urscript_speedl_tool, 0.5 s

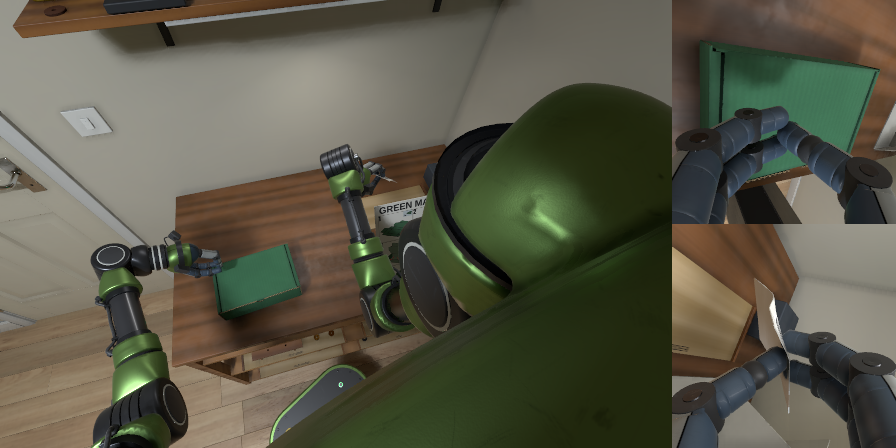R 130 688 611, 59 48 64, 16 -86 49, 0, tips 0 -5 143, 12 7 146, -12 6 144. L -331 763 349, 45 87 21, 79 -50 36, 0, tips 0 4 144, 12 -6 146, -12 -4 146. Base. Head -41 57. Camera 1709, 0 84 54, 100 0 0

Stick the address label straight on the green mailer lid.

speedl(in_tool([0.068, -0.127, -0.216, -0.23, 0.25, 0.01]), a=5) # right
rq_move(255) # right
set_thumb([0.000, 0.000, 0.000]) # right
set_index([0.000, -0.003, -0.002]) # right
set_middle([0.000, -0.001, -0.002]) # right
speedl(in_tool([0.000, -0.001, 0.000, 0.00, 0.00, 0.00]), a=5) # left
rq_move(255) # left
set_thumb([0.000, 0.000, 0.000]) # left
set_index([0.000, 0.000, 0.000]) # left
set_middle([0.000, 0.000, 0.000]) # left
set_base([0.000, 0.000, 0.000])
set_head([0.00, 0.00])
